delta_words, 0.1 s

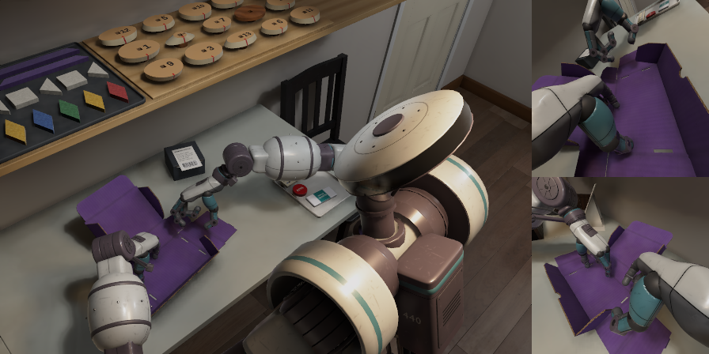R -133 1202 1011, -3 89 -45, -100 2 9, 35, tips 23 20 140, 23 97 141, 9 55 93. L -264 1265 896, -1 100 1, -28 1 -96, 51, tips 22 -9 153, 21 -107 155, 9 -54 93. Base. Camera 2087, 5 69 72, 100 -7 0

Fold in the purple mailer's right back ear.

R left 9 down 13 away 53 tipaway 3 cw 12 tipright 10 open 1t500500500i500500500m500500500 L left 1 down 19 near 2 tipaway 0 close 15t498497500i502509500m500500500 B500500500
